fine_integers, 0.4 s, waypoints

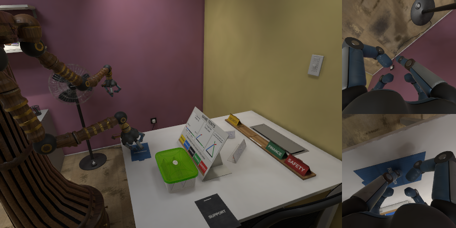R 604 -11 18, 23 14 -96, 81 52 27, 14, tips 0 1 178, 34 0 132, 0 34 132, -34 0 132. L 446 874 142, -1 5 -100, -99 -10 0, 15, tips 0 0 179, 35 0 132, 0 -35 132, -34 0 132. Base. Camera 598 -1208 814, 20 88 -42, 97 -24 -5
60392,-1107,1777,14232,26180,3542,1374,0,91,17785,3437,6,13174,24,3425,13194,-3400,0,13166,44558,87380,14208,-23043,20849,663,1486,0,-6,17865,3451,-40,13232,-1,-3451,13216,-3421,-16,13224,0,0,0

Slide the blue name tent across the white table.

60903,3838,897,14216,26279,3530,2882,0,-1402,18480,3468,5,13155,24,3432,13187,-3409,1,13165,44587,87409,14162,-23051,20855,667,1481,0,-28,17922,3444,-48,13279,5,-3461,13207,-3391,-39,13266,-2,17,2
